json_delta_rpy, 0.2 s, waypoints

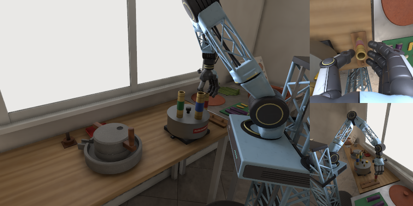R 266 -474 165, -6 -4 -100, -78 -62 8, 35, tips 0 -30 176, 30 27 178, 0 28 178, -30 27 178. Camera 361 797 657, 19 -89 -42, -98 -21 2

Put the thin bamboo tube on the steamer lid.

{"arm": {"position": {"x": 0.6, "y": 0.9, "z": -1.3}, "rotation": {"roll": 0.0, "pitch": 0.6, "yaw": 0.0}, "grip": 0.07, "thumb": {"thumb_x": 0.0, "thumb_y": 8.3, "thumb_z": 0.0}, "index": {"index_x": 0.0, "index_y": -9.0, "index_z": -0.9}, "middle": {"middle_x": 0.0, "middle_y": -8.5, "middle_z": 0.1}, "ring": {"ring_x": 0.0, "ring_y": -8.5, "ring_z": -0.9}}}
